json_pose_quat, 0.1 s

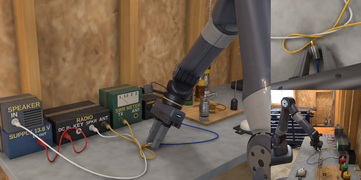R 416 -152 875, 29 37 -88, 79 -61 0, 27. Camera 42 581 1256, 49 -83 -26, -86 -51 0
{"arm": {"position": [0.416, -0.152, 0.875], "rotation": [0.106, -0.870, -0.430, -0.217], "gripper": 0.027}}

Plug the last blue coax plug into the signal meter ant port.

{"arm": {"position": [0.416, -0.151, 0.874], "rotation": [0.105, -0.870, -0.430, -0.216], "gripper": 0.000}}
